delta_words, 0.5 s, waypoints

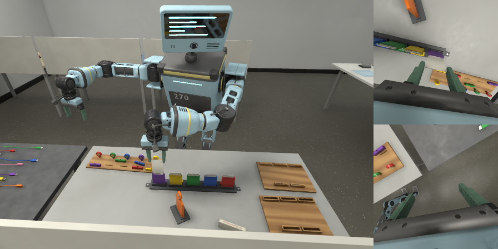R -649 618 1018, 0 100 0, -95 0 33, 110. L -131 632 670, 0 100 -1, -100 0 5, 53. Base. Camera 816, 0 55 83, 100 -1 0

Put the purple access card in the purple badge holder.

R right 0 cw 1 L right 1 down 30 away 2 tipaway 0 close 4 B500500500
